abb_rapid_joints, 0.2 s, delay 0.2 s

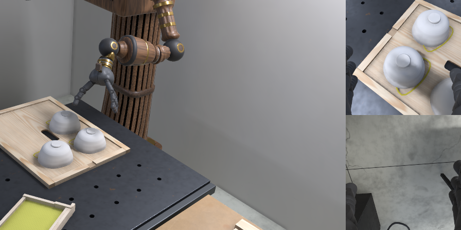R joints 53 0 61 0 -114 -90, 699 -237 254, 0 0 -100, 0 100 0, 126, tips 0 -75 145, 23 74 147, 0 74 147, -23 74 147. L joints -4 32 110 0 -72 132, 554 481 157, 58 42 -69, 52 -85 -9, 126, tips 0 75 144, 23 -74 146, 0 -73 147, -23 -74 146. Torso joints 917. Camera 1530 1576 942, -70 -53 -47, -66 74 15
T_ROB_R: MoveAbsJ [52.7,0.0,61.3,0.0,-114.1,-90.0], vmax, fine, tool0;
T_ROB_R: g_MoveTo 126.1;
T_ROB_R: Set_thumb [0.0,-75.3,145.1];
T_ROB_R: Set_index [23.0,73.6,146.7];
T_ROB_R: Set_middle [0.0,73.6,146.7];
T_ROB_R: Set_ring [-23.0,73.6,146.7];
T_ROB_L: MoveAbsJ [-3.5,32.4,110.2,-0.4,-71.6,131.7], vmax, fine, tool0;
T_ROB_L: g_MoveTo 126.1;
T_ROB_L: Set_thumb [0.0,75.2,144.4];
T_ROB_L: Set_index [23.0,-73.8,146.2];
T_ROB_L: Set_middle [0.0,-73.3,146.5];
T_ROB_L: Set_ring [-23.0,-73.6,146.1];
Set_torso [916.7];

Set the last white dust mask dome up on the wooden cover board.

T_ROB_R: MoveAbsJ [52.8,-0.1,61.0,-0.1,-113.9,-90.0], vmax, fine, tool0;
T_ROB_L: MoveAbsJ [-4.4,34.1,114.3,0.6,-75.2,132.9], vmax, fine, tool0;
T_ROB_L: Set_thumb [0.0,74.4,144.5];
T_ROB_L: Set_index [23.0,-74.4,147.1];
T_ROB_L: Set_middle [0.0,-74.0,146.5];
T_ROB_L: Set_ring [-23.0,-73.6,147.0];
